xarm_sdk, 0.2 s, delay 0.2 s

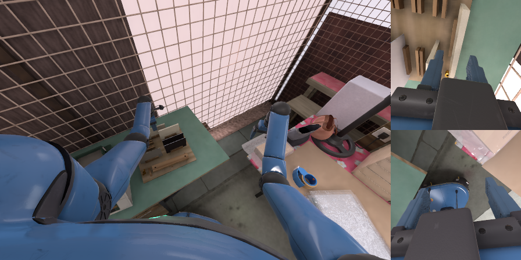R 617 -234 226, 0 0 -100, 0 -100 0, 94. L 618 440 122, 0 -1 -100, 77 64 -1, 41. Base. Camera 102 18 903, 57 14 -81, 24 -97 0
right.set_servo_cartesian([617.2, -234.4, 226.3, 180.0, 0.0, 0.0])
right.set_gripper_position(850)
left.set_servo_cartesian([618.3, 439.6, 121.8, -179.7, 0.2, 129.6])
left.set_gripper_position(369)
base.move(0.0, 0.0, 0.0)

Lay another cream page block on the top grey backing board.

right.set_servo_cartesian([617.0, -234.3, 226.4, 180.0, 0.0, 0.0])
left.set_servo_cartesian([618.0, 439.7, 105.3, -179.8, 0.2, 129.6])
base.move(0.0, 0.1, 0.0)
